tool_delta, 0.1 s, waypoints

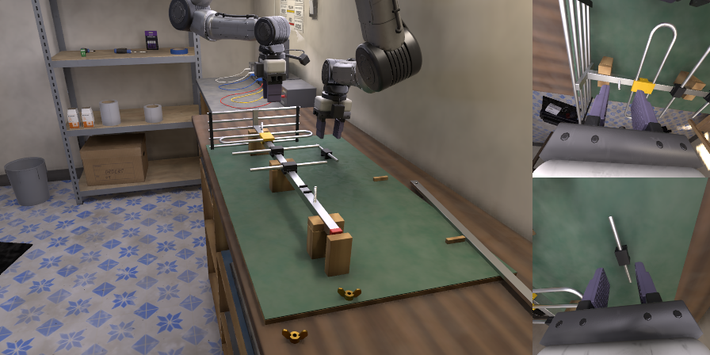R 182 374 1134, -9 100 -3, 97 9 23, 42. L 16 265 1136, 0 100 0, 25 0 -97, 36. Base. Camera 463, 0 41 91, 100 0 0

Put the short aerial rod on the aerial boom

R503501530500499490500 L500500500500501501500 B500500500
